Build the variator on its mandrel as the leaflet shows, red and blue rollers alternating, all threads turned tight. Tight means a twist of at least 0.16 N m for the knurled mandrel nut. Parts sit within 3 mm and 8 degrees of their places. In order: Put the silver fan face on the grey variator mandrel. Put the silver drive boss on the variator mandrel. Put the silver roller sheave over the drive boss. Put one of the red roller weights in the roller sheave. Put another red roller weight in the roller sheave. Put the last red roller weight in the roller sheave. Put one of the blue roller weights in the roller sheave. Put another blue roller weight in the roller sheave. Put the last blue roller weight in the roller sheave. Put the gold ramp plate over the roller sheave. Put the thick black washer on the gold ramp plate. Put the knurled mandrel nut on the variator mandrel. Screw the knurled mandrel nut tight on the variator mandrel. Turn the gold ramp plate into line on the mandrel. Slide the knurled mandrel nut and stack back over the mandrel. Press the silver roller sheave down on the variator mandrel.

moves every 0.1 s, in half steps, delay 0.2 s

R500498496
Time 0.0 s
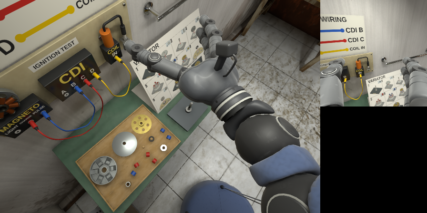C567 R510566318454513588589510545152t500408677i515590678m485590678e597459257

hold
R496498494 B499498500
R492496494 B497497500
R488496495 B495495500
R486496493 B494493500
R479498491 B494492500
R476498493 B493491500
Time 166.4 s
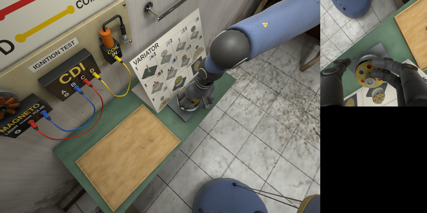C567 R543666323500600500400500495057t500425680i515505658m485504658e640550361

hold
hold
Rt500498500
Rt500501502i500498498m500497498
R500496498500502500500t500501500i500521500m500521500
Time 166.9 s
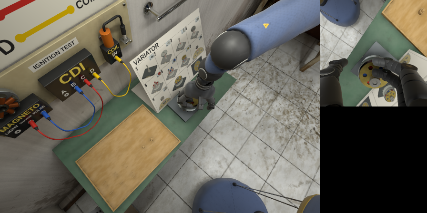C567 R543666323500600500401500517067t500417677i515506660m485506660e639544359

R500496498500510500500t500507499m500521500
R500496498500512500500
Rt500505499
R500498496502498500500t500502500
R502498496502492500500t500502500
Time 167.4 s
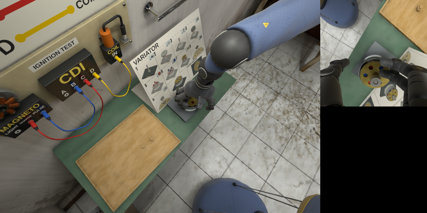C567 R543665323500600500403500522081t500423676i515526660m485526660e639544359

R500498496500482500500t500504500
R500498498500462500500t500506500e500494498
R500498498500442500500t500507500
R500496498500422500500t500507500
R500496498500410500500t500506500e500486496
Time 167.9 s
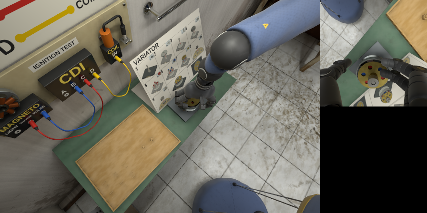C567 R543666323500600500400500501076t500429677i515527660m485527660e638543359

R500496498502406500500
R502496498502404500500e498484494
R500498498500404500500t500496501
R498498498500404500500t500494501i500497499m500498499e498484492
R496498498500402502500t500505502i500495498m500495498
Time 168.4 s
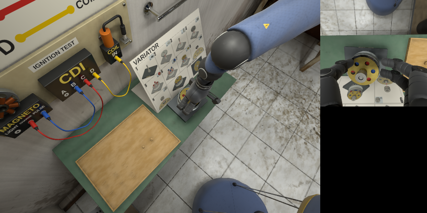C567 R544665323500600500433500426073t500431676i515527660m485527660e638539357

R496498494500402502500t500515502i500493497m500493497e496484492
R496496492500404500500t500518503
R495498490500402500500t500519503m500497499e494484492
R499498490498404500500e496486492
R501496490498404500500t500517502i500499500m500499500e495484490
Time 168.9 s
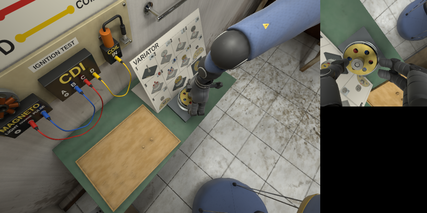C567 R543665324500600500508500400078t500421676i515521658m485521657e636533354

R502500492498404500500e493486490
R504500496500404498500e491486490
R500500498500404498500
R500500498500404500500e491484488
R500498498500404500500
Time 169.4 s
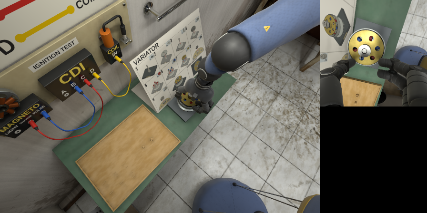C567 R543665323500600500583500444059t500438678i515520657m485520657e635527351

R502494496500402500500
R500496496500402500500m500501500e491480486
R500498498500416500500e496494496
R500496498500440500500e507528518
R500498498500466500500e511540525
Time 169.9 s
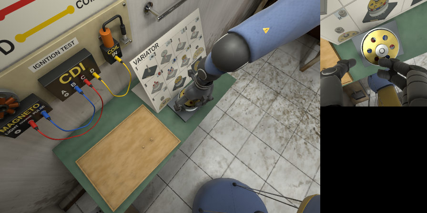C567 R543665323501600500592500539058t500440679i515520657m485520657e632521347

R500498500500486500500
Ri500499500
hold
hold
R496498500
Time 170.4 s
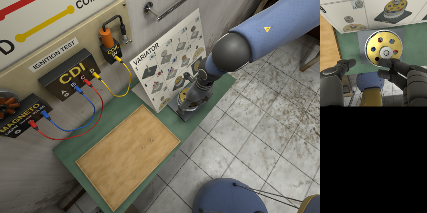C567 R544665323501600500581500558059t500440679i515521658m485520657e634525350

Rt500497500i500499500m500500501
R496498500500500500500t500499500e503520510
R496498500500504500500t500501500i500498500m500499500e507530516
R496498500500508500500e507532518
R496498500500518500500e505528516
R498498500500538500500
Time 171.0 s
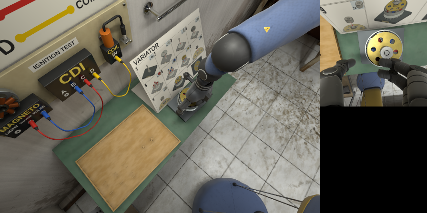C567 R544665322501600500582500557060t500438679i515521658m485520658e635528351

R498498500500558500500
R500496498500578500500e505522510
R502496498500592500500
R502498496500596500500t500479498i500500502m500501502e507524512
R502498498500596500500i500498502m500498502
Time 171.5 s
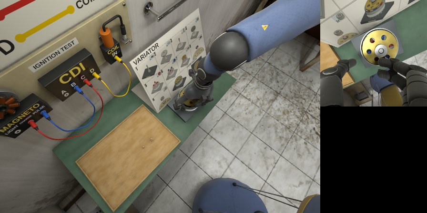C567 R543665323500600500598500517057t500440679i515519658m485520657e636533354

R500496498500598500500i500497502m500498502e505520510
R500498498498598500500t500493499i500496501m500496501
R500498498500596500500t500496500i500495501m500496501
R500498498500594500500i500495500m500495500e502510504
R500498496500590500500t500499500i500495500m500495500e500500500
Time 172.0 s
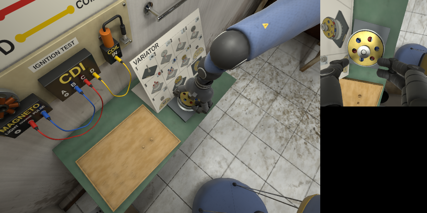C567 R543665323500600500580500440075t500420677i515517660m485519660e638539357

R502498496500592500500t500497500i500494500m500495500
R502498498498594500500i500495500m500495500e507522510
R502500500498596500500i500496500m500495500
R502500498498596500500t500500501i500499499m500499500e504522508
R502498496498598500500t500508502i500497498m500498498
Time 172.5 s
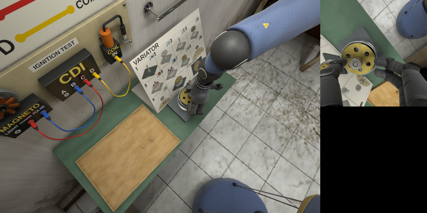C567 R543665323500600500496500400074t500414677i515509661m485511660e638542358

R502498496498598500500t500515504i500495497m500496497
R500498496498596500500t500515504i500494497m500495497e504520508
R500498496500596500500t500508502i500497498m500497498
R500496496500596500500t500504501i500498499m500498499
R500498496500596500500t500488496i500504503m500502503e502516506
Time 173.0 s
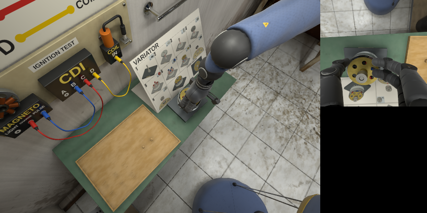C567 R543666323499600499418499442058t500425680i515504658m485506658e639547360

R500498498500574500500t500490496m500502503e498488496
R500496496500552500500e495460486
R500496496500526500500
R500496498500510500500e500488496
Rt500499500
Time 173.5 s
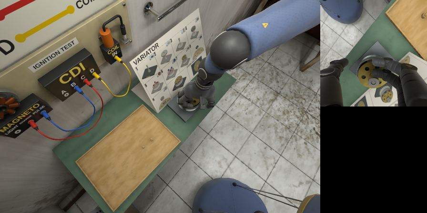C567 R543666323500600500401500512066t500418677i515506660m485506660e639545359

Rt500497501i500499500m500499500
R500496496t500503502i500497498m500497498
Rt500510504i500494497m500495497
R500496496500502500500t500502499i500522500m500521500
R500496498500510500500t500503498m500523502
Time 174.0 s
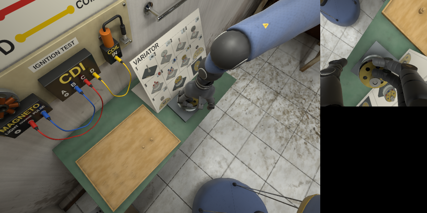C567 R543666323500600500401500517067t500416677i515506660m485506659e638543358

R500498498500512500500t500501497i500521502
Rt500503499
R502498496500498500500
R502496498500492500500t500502500
R500496498500480500500t500503500
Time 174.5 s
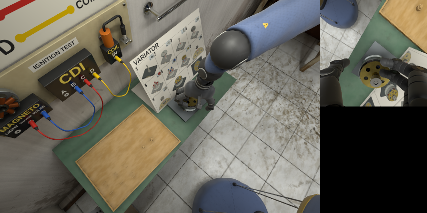C567 R543666323500600500403500523080t500423677i515526660m485526660e638543359

R500496498502460500500t500505500
R500498496502440500500t500507500e498490496
R500498496500420500500t500507500
R500496498500410500500t500506500e500486496
R502498500500406500500
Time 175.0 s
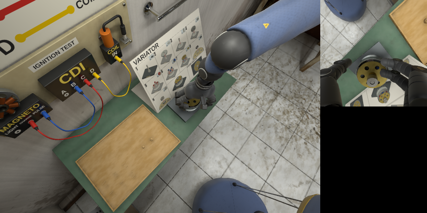C567 R543665323500600500400500493075t500429677i515527660m485527660e638542358

R500496498500402500500e496484492
R500498498502404500500t500495500
R498498498502404502500t500495501i500498499m500497499e496484492
R496498496500404502500t500503502i500496499m500496499
R494496494500404500500t500508502e496484492
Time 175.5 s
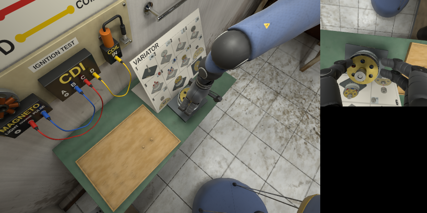C567 R544665323500600500442500419076t500428676i515527660m485527660e638537356

R496498494500404500500t500512502i500497499m500497499
R498498492500402500500t500514502i500498499m500498499e493482490
R500498492500402500500t500514502i500498499e493480490
R502498492498404500500t500514502i500498499m500498499e493482490
R502498494498404498500t500511502e493484490
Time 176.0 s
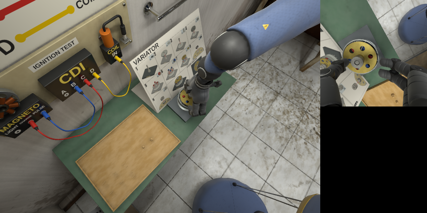C567 R543665324500600500527500404079t500422676i515523659m485523659e636531353

R500498496500404500500t500508501i500498499m500498499
R500500498500404500500t500505501e493486490
R500498498500404500500t500504500
R500496496500402500500e489480487
R502496496500400500500
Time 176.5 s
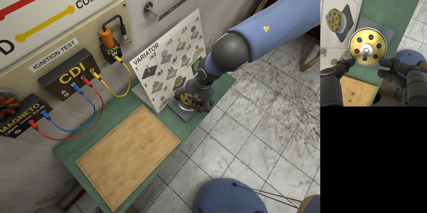C567 R543666323500600500592500462061t500437678i515520658m485521658e634525350

R502496496502402500500e489480485
R500498498502400500500
R500498498500400500500e487478483
R500498498500400500500
R494498502500398500500
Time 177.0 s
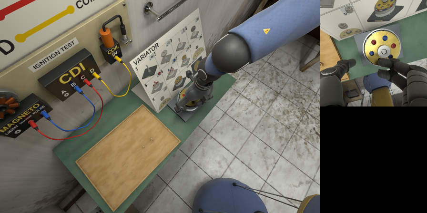C567 R543665323501600500586499551058t500439678i515520658m485520658e631519345

R486500505500396500500e485482481
R486502503498396498500e483478479
R486502499498404498500e489492491
R490504497498430498500e501526518
R500504496498456498500i500501502e512540529
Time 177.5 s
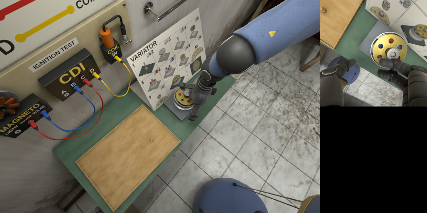C567 R545665323500600502512498599059t500439678i515521656m485520658e630511340

hold
hold
hold
R500504496498500498500
Rt500496500m500501500
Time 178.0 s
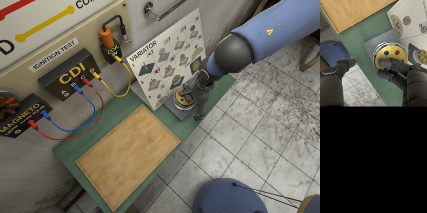C567 R543665323499600501476498597058t500440678i515519656m485520658e631514342

Rt500498500m500499500e501522514
R500504496498504498500t500500501i500500501e503530520
R500504496498508498500t500502500e505534522
R502504498498516498500e507540526
R502504498498536498500t500501500e510546529
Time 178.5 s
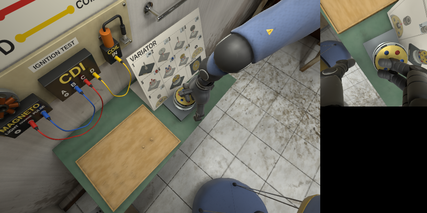C567 R543665323499600501477499597060t500438679i515519656m485520658e632517344

R504504498498550498500
R502498498500490500500e500496498
hold
hold
hold
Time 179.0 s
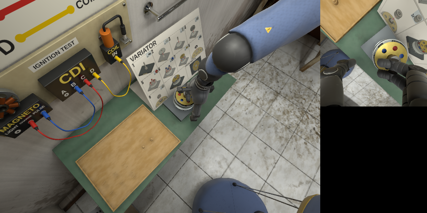C567 R543664323499600502490498600057t500439679i515518656m485520658e633521347

hold
hold
R500498496500516500500e505528516
R500498496500532500500t500508500i500498499m500497498e512550529
R502500500500540500500t500510500i500496499m500496498e516566539
R502498500500542500500t500509500e510556529
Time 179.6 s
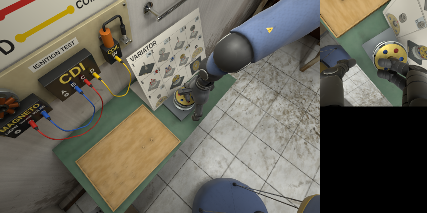C567 R543664323499600502489498599058t500439679i515519657m485520658e633522348

R502498498498542498500
R500498496500540500500
R500498496500536500500
R500498496500528500500
R500498498500516500500
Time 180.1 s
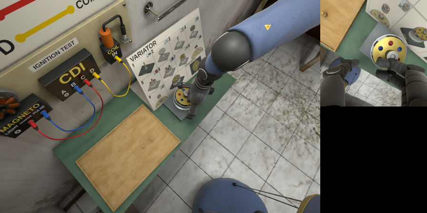C567 R543664323500600502526499597044t500449679i515515656m485516656e636532354

hold
Rt500468498i500502504m500502504
Rt500470498i500500504m500500504
Rt500475497i500499503
Rt500490498i500497501m500497501
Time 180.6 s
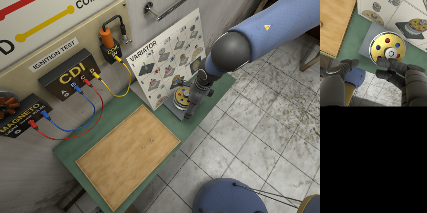C567 R543665323500600502539499592050t500444679i515515657m485516657e636533354

R500502498498510500500i500496500m500496500
R500506498496526500500i500495500m500495500
R502506498496528498500t500502499i500496500m500495500
R500504498498522498500t500503500i500496501m500495501
R500498498500526500500i500496500m500495500
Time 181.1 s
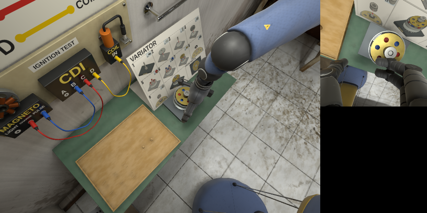C567 R543665323500600501547500588073t500417677i515512660m485513660e636535355

R500496496500542502500e506510506
R500496496500566500500
R500496498500584500500t500499500i500499500
R500498498500594500500t500497500e507524512
R502498498500596500500t500503502i500497498m500496498
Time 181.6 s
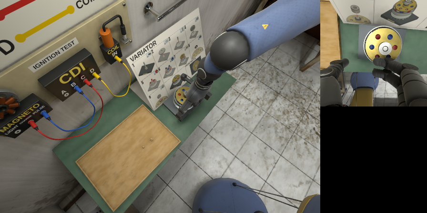C567 R543666323500600500576500565065t500420677i515507660m485507660e637537356

R500498498500598500500t500496500i500499500m500499500e502520508
R500498498500598500500t500498500
R500498496500598500500i500501501m500502501
R500498496500598500500e504518508
R502498498500598500500
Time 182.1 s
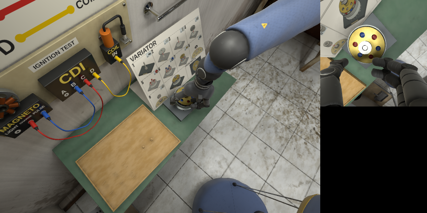C567 R543666323500600500598500481066t500417677i515506659m485505659e638542358

R502496498500598500500t500498500m500499500
R502500498498598500500t500503502i500498499m500497499e504522508
R502500498498598500500t500506503i500497499
R502498496498598500500t500509503i500497498m500497498
R502500494498598498500t500509503e500520506
